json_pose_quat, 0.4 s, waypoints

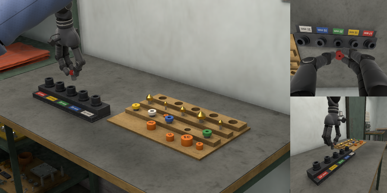R 626 77 137, 9 7 -99, -12 99 6, 15, tips 0 -19 175, 15 16 177, -15 19 178. Camera -223 -1445 751, 57 72 -39, 78 -63 -4
{"arm": {"position": [0.626, 0.077, 0.137], "rotation": [0.049, -0.059, 0.997, 0.031], "gripper": 0.015, "thumb": [0.000, -0.019, 0.175], "index": [0.015, 0.016, 0.177], "middle": [-0.015, 0.019, 0.178]}}

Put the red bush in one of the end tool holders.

{"arm": {"position": [0.598, 0.186, 0.137], "rotation": [0.056, -0.059, 0.996, 0.032], "gripper": 0.000, "thumb": [0.000, 0.006, 0.162], "index": [0.015, -0.003, 0.169], "middle": [-0.015, -0.005, 0.168]}}
